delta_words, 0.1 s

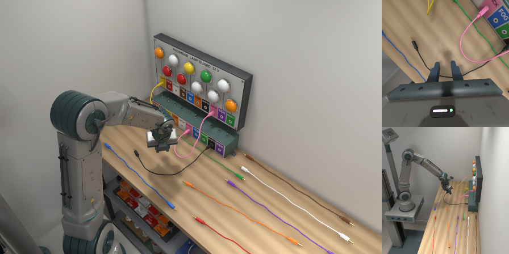R -104 869 815, -5 95 32, 99 0 17, 27. Base. Camera 960, 1 68 74, 100 -1 0

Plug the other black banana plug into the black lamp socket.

R left 35 down 4 away 13 tipaway 6 ccw 13 tipleft 2 B500500500
